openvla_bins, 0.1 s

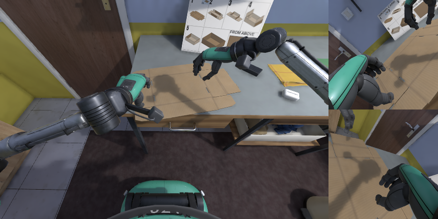R 149 -139 486, -15 47 87, -76 -61 19, 25, tips 15 29 124, 21 67 125, 4 70 125, -12 69 122, -28 72 109. L -72 -53 434, 7 20 98, -19 97 -18, 56, tips 15 -11 125, 21 -82 125, 4 -83 125, -13 -83 122, -28 -85 109. Base. Head 0 44. Camera 1218, 0 -56 -83

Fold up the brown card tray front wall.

128 127 133 128 120 117 57 128 128 128 128 128 128 128 125 128 128 128 128 128 128 128 134 133 129 132 130 126 151 128 128 128 128 128 128 128 128 128 128 128 128 128 128 128 128 128 128 128 128
